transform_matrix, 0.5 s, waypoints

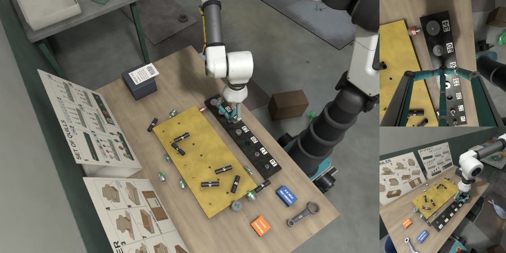R 350 -244 63, 0 1 -100, -70 71 1, 3, tips 0 -7 199, 7 5 199, -8 5 199. Base. Camera 765 130 946, -25 -43 -87, -82 57 -4
matrix: -0.712 -0.702 -0.004 0.350 -0.702 0.712 0.007 -0.244 -0.002 0.008 -1.000 0.063; gripper: 0.003; thumb: 0.000 -0.007 0.199; index: 0.007 0.005 0.199; middle: -0.008 0.005 0.199
base: 0.000 0.000 0.000

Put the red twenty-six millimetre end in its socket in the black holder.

matrix: -0.712 -0.702 0.002 0.351 -0.702 0.712 -0.018 -0.243 0.012 -0.014 -1.000 0.050; gripper: 0.000; thumb: 0.000 -0.001 0.197; index: -0.001 0.000 0.196; middle: 0.000 0.000 0.196
